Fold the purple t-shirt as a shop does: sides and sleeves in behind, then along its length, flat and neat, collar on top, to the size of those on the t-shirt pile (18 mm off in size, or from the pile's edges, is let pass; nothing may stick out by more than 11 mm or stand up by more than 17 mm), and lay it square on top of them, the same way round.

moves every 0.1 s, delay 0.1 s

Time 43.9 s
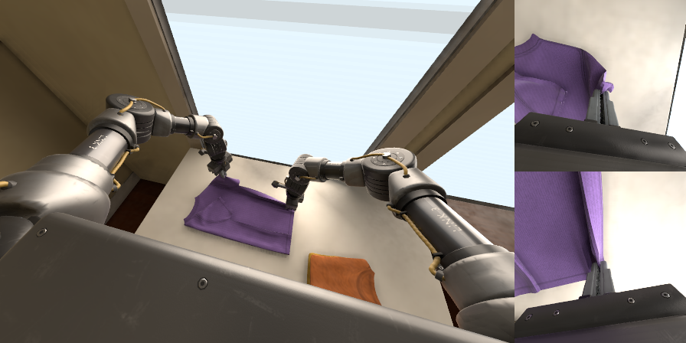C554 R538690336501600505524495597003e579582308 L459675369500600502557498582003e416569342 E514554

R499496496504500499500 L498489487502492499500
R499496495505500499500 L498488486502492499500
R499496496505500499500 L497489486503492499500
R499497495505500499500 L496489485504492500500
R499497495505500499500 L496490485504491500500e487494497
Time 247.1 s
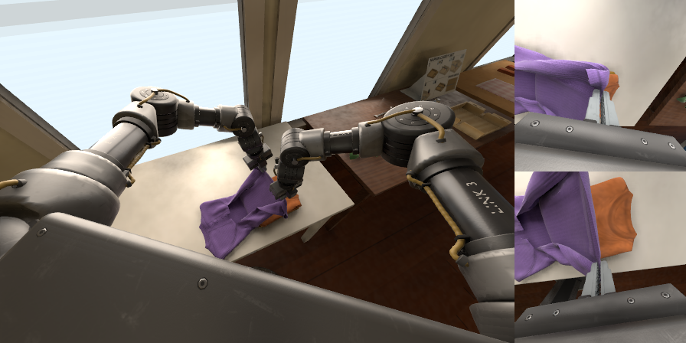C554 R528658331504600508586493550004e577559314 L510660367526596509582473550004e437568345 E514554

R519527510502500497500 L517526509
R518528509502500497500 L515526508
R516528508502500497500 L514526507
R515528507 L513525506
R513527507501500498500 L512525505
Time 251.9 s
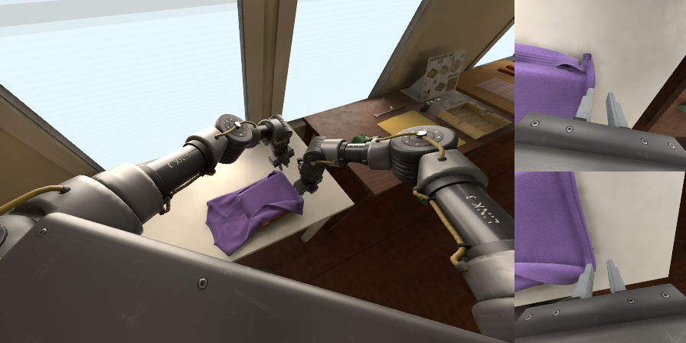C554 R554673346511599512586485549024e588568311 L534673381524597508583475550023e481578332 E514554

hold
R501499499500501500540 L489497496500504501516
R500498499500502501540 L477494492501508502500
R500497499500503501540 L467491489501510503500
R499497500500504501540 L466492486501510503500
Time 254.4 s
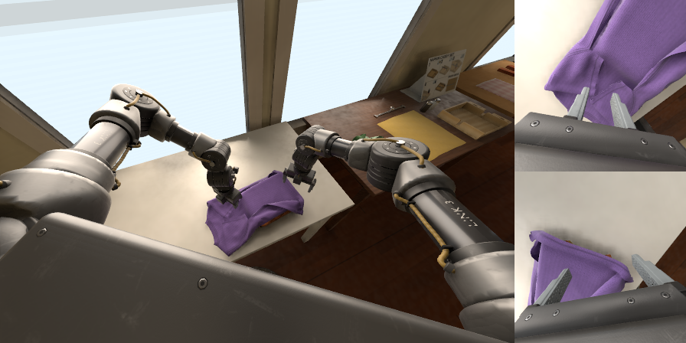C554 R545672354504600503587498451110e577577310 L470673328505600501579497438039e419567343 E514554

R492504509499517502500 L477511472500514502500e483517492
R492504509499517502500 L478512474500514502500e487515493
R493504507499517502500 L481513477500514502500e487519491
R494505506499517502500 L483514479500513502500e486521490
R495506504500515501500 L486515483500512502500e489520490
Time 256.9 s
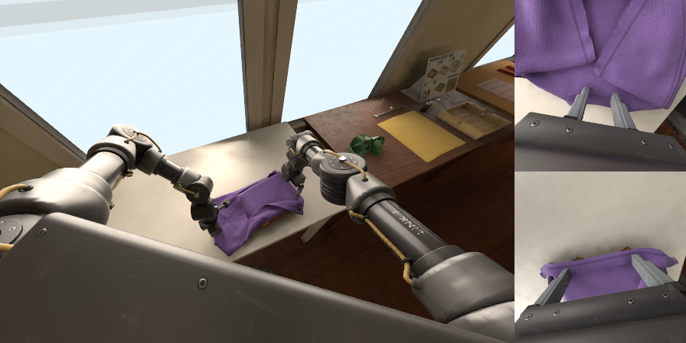C554 R540683360500600500551500414110e549586306 L455694310500600500550500414039e409588333 E514554

L500501500
hold
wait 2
L500501500
L501502500
L500503500499500501500
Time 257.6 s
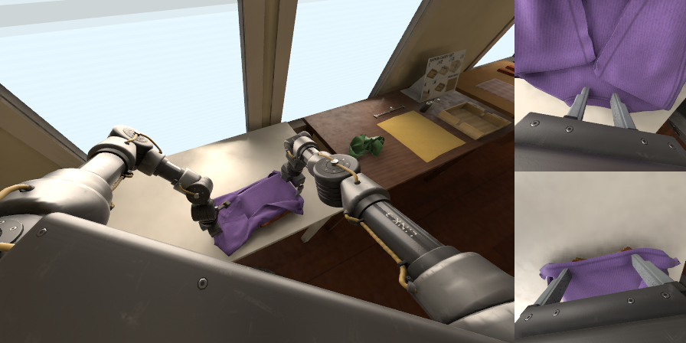C554 R540684360500600500551500414110e548586306 L455695310500600500550500414039e409588333 E514554

L500503500
L500503500499499500500
hold
L499502500
L498502499
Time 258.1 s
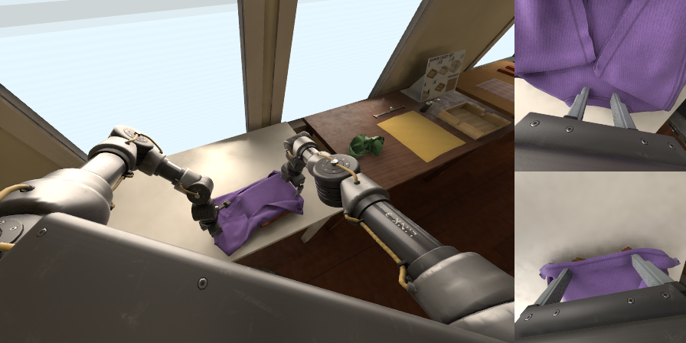C554 R540684360500600500551500414110e548586306 L455695310500600500551500414039e409588333 E514554

L497503498
L495503497
L493503496
L491503495
L489502494
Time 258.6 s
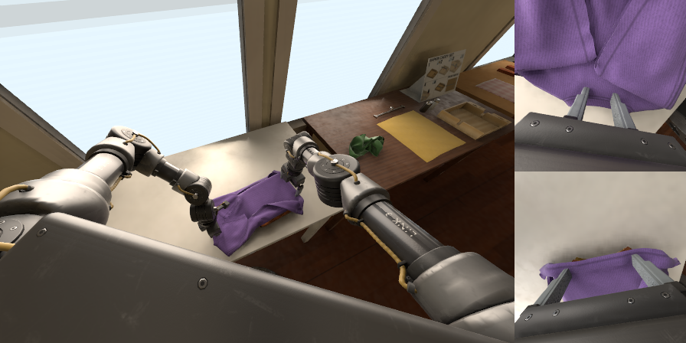C554 R540684360500600500551500414110e548586306 L453695309500600500551500414039e407588333 E514554

L488503493
L488503492
L488503492
L487503492
L487503492
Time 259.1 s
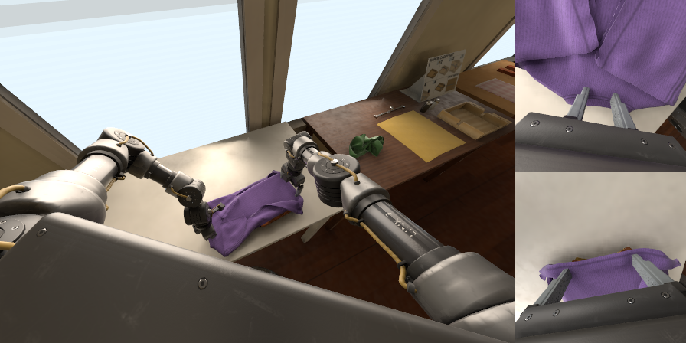C554 R540684360500600500551500414110e548586306 L448695306500600500551500414039e402588331 E514554

L488503492
L489503492
L491503494
L493503496
hold
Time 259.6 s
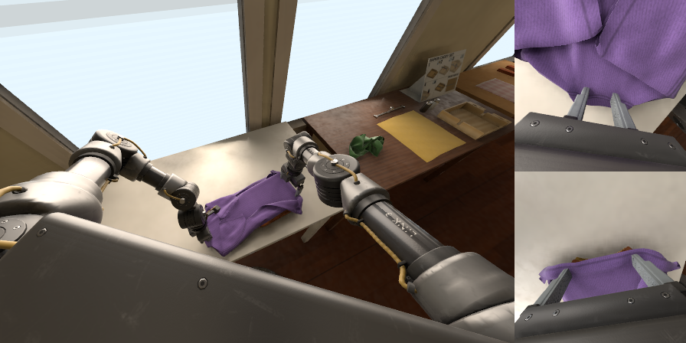C554 R540684360500600500551500414110e548586306 L445695304501600500551500414039e398588329 E514554

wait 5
R501500500
R501500500500501500500
hold
hold
hold
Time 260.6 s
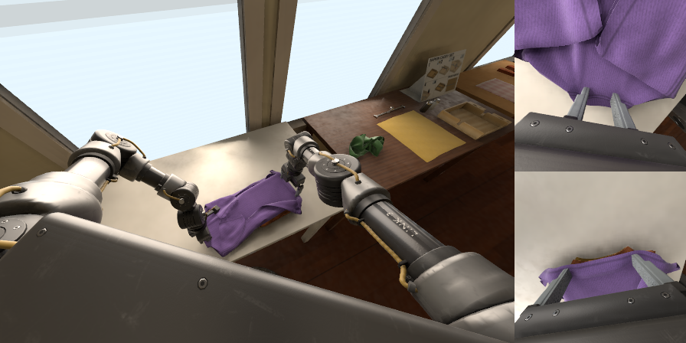C554 R540684360500600500550500414110e549586306 L445695304501600500551500414039e398588328 E514554

R501500500
hold
R501500501
R501500501
R502500502
hold
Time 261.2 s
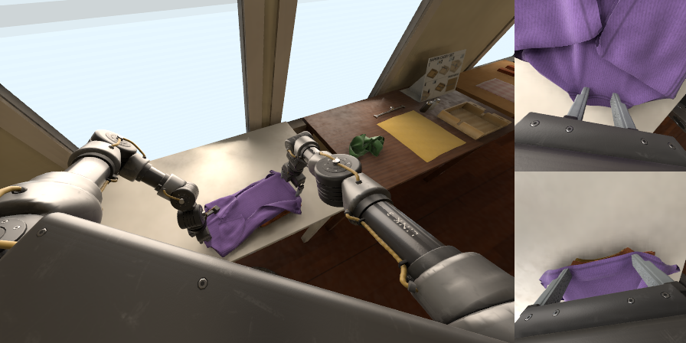C554 R541684360500600500550500414110e549586306 L444695304501600500551500414039e398588328 E514554

R501500501
R501500501
hold
R501501501
hold
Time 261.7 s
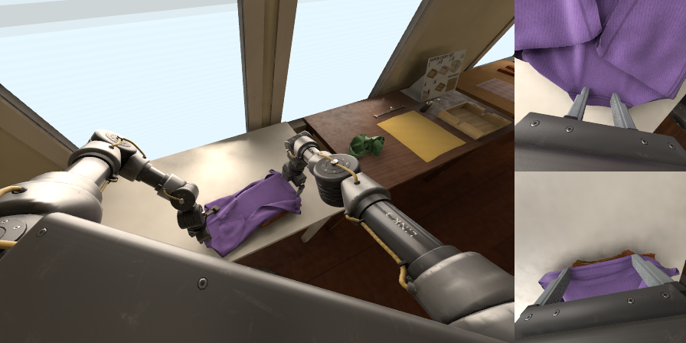C554 R541684361500600500550500414110e549586306 L444695304500600500551500414039e398588328 E514554

hold
hold
R500497499e513496504
R499491499501500499500e524493508
R499486500501500498500e530490508
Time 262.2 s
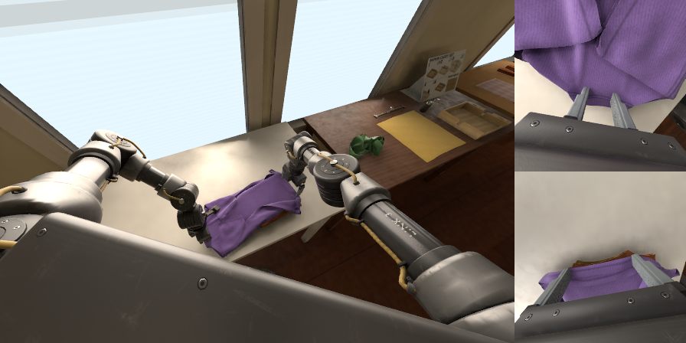C554 R542683360500600500550500414110e553585308 L445695304501600500551500414039e398588329 E514554

R498484501501500498500e525491505
R495486498502500497500
R490489495502500496500
R482492490503499495500
R476494486503500495500
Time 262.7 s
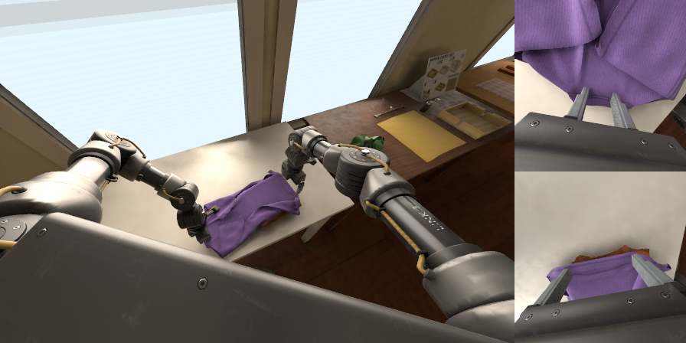C554 R539677359505600503550500414110e562582309 L444695304500600500551500414039e398587329 E514554

R473497484503500495500
R474500485503500494500e485500499
R475503486503500494500
R477504487503500495500
R480506488502500496500
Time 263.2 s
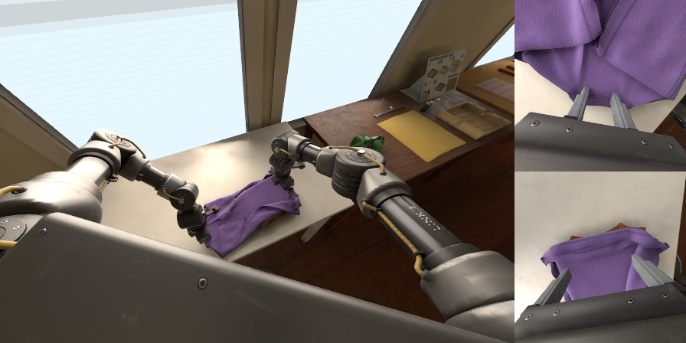C554 R528676353514599509551501414110e556583309 L444695304500600500551500414039e398587329 E514554

R484506491501500496500
R490504494
R495502498501500499500
R499500500
hold
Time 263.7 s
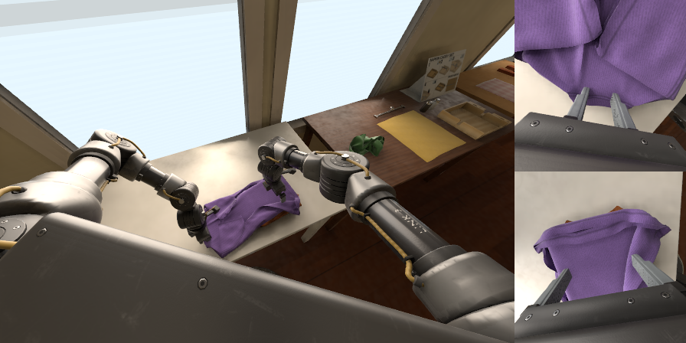C554 R522678349518598511551500414110e552584308 L444695304500600500551500414039e398587329 E514554

hold
hold
Re501508497
Re503515494
Re504521491
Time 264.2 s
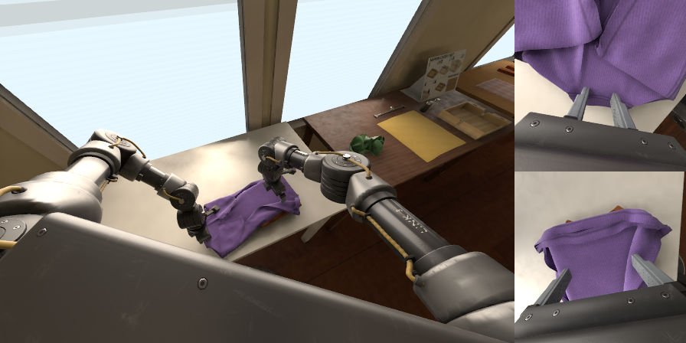C554 R522678350518598511551501414110e552587307 L444695304500600500551500414039e398587329 E514554

Re503519492
Re503519491
Re502518491
Re502518490
Re501518490
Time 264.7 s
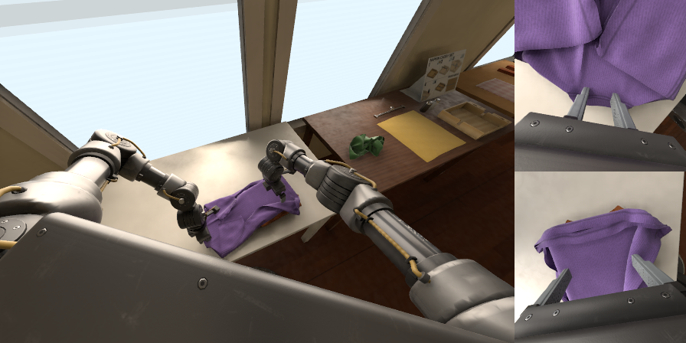C554 R522678349518598511551500414110e554595302 L444695304500600500551500414039e398588329 E514554

Re501519489
Re500520488
Re500520487
Re499520485
R499501501500500501495e499517487
